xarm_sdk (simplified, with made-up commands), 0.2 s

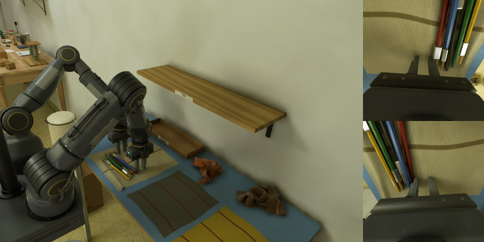R 445 -101 16, 0 0 -100, 100 0 0, 24. L 446 63 16, 0 -1 -100, -100 0 0, 24. Base. Camera -74 -911 784, 60 64 -48, 75 -66 6
right.set_servo_cartesian([445.5, -101.0, 16.0, -180.0, -0.1, 90.2])
right.set_gripper_position(182)
left.set_servo_cartesian([446.4, 63.1, 16.1, -179.8, -0.3, -90.0])
left.set_gripper_position(184)
base.move(0.0, 0.0, 0.0)

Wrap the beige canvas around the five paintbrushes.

right.set_servo_cartesian([444.6, -100.6, 25.2, -180.0, -0.1, 90.2])
left.set_servo_cartesian([445.5, 63.5, 26.3, -179.9, -0.3, -90.0])
